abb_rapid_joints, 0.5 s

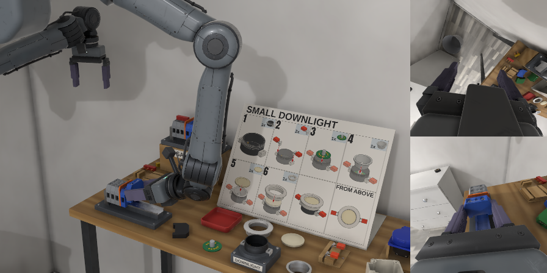R joints 2 67 -98 80 40 51 -144, 122 -315 77, 32 88 -34, 94 -35 0, 55. L joints 24 -11 -40 88 19 -114 24, 460 -54 268, 0 0 -100, 0 -100 0, 94. Torso joints 612. Base. Camera -1054 -744 707, 91 19 -36, 20 -98 0
T_ROB_R: MoveAbsJ [1.6,66.9,-97.7,79.6,39.5,51.0,-144.4], vmax, fine, tool0;
T_ROB_R: g_MoveTo 55.0;
T_ROB_L: MoveAbsJ [24.1,-11.0,-40.4,87.6,19.0,-114.1,23.6], vmax, fine, tool0;
T_ROB_L: g_MoveTo 94.0;
Set_torso [611.7];
Set_base [0.0,0.0,0.0];

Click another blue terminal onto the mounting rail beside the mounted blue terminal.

T_ROB_R: MoveAbsJ [1.5,66.0,-97.4,78.6,39.2,50.6,-144.2], vmax, fine, tool0;
T_ROB_R: g_MoveTo 45.3;
Set_base [-0.1,0.1,0.0];
